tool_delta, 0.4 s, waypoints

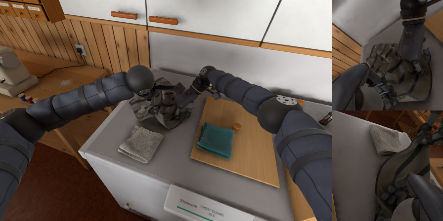R 90 526 493, 0 100 1, -93 1 -36, 31, tips 15 22 124, 24 69 125, 6 68 125, -10 40 66, -21 39 60. L -28 415 429, 0 100 0, -17 0 -99, 0, tips 15 -37 125, 24 -49 125, 6 -49 126, -10 -43 56, -22 -42 51. Base. Head 0 45. Camera 542, 2 71 71, 100 -2 0

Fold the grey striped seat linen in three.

R500499504500500500487t500507500i500494500m500492500r500500500l500500501 L500499500500500500501t507453472i493522488m497523484r500500500l501501500 B500500501 E505496
